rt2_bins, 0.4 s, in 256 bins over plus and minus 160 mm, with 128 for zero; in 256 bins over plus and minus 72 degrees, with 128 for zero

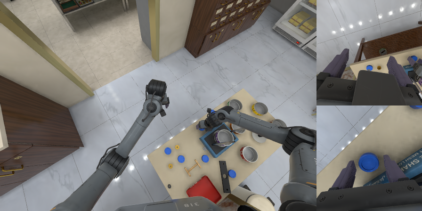R 353 -352 23, 0 0 -100, -5 -100 0, 66. L 462 -28 260, 0 0 -100, 0 -100 0, 94. Base. Camera 216 -6 911, 36 -4 -93, -11 -99 0

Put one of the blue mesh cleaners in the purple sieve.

0 127 128 125 128 128 128 156 128 128 128 128 128 128 0 128 128 128
